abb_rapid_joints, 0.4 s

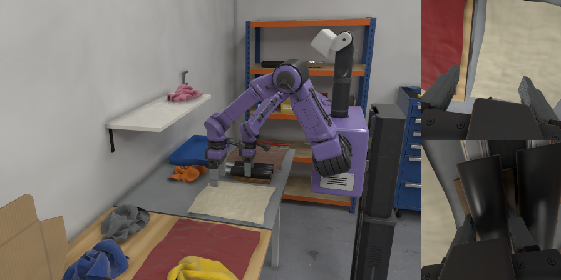R joints 125 45 42 121 -59 -70 83, 421 -187 38, 0 0 -100, 0 -100 0, 50. L joints 158 1 15 109 7 -58 34, 468 162 156, 0 0 -100, 0 -100 0, 94. Torso joints 686. Base. Camera 102 1361 732, 29 -90 -32, -95 -30 -3
T_ROB_R: MoveAbsJ [124.8,44.6,42.3,121.2,-59.1,-70.5,82.8], vmax, fine, tool0;
T_ROB_R: g_MoveTo 49.5;
T_ROB_L: MoveAbsJ [157.6,1.4,14.6,109.1,6.7,-58.2,34.3], vmax, fine, tool0;
T_ROB_L: g_MoveTo 94.0;
Set_torso [685.8];
Set_base [0.0,0.0,0.0];

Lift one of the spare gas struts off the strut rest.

T_ROB_R: MoveAbsJ [125.1,44.6,42.4,121.4,-58.7,-70.9,83.0], vmax, fine, tool0;
T_ROB_R: g_MoveTo 39.5;
T_ROB_L: MoveAbsJ [158.0,1.5,14.6,109.1,6.9,-58.6,34.5], vmax, fine, tool0;
Set_torso [692.3];
